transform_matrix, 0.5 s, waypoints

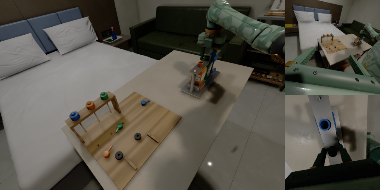R -21 -705 156, 0 0 -100, -64 76 0, 42. L 395 107 425, 14 -93 -35, -99 -13 -6, 110. Base. Camera 350 -117 509, -1 -74 -67, -99 12 -12
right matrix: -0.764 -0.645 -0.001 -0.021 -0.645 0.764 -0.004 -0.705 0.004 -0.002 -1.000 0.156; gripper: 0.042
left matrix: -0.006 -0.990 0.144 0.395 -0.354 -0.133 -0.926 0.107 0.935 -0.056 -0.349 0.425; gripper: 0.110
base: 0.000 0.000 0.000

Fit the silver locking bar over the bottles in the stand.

right matrix: -0.764 -0.645 -0.001 -0.021 -0.645 0.764 -0.004 -0.705 0.003 -0.003 -1.000 0.153; gripper: 0.052
left matrix: -0.006 -0.990 0.144 0.395 -0.353 -0.133 -0.926 0.108 0.936 -0.056 -0.349 0.425
